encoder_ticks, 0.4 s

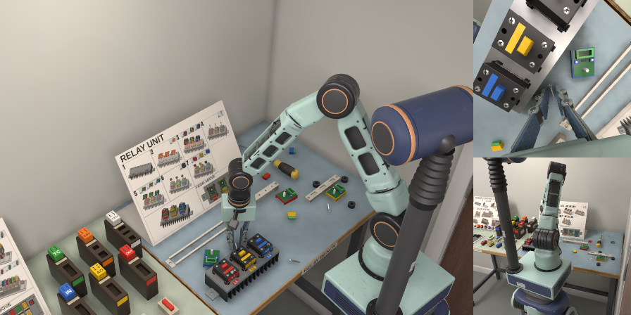R joints -7 34 27 117 -28 35 -93, 401 212 21, 0 0 -100, 55 83 0, 18. Torso joints 366. Base. Camera -496 985 1382, 58 -49 -65, -62 -78 4
1968,2438,2359,3383,1735,2441,988,18,366,0,0,2048

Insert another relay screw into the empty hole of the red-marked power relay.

1960,2441,2352,3386,1727,2433,997,10,366,0,0,2048
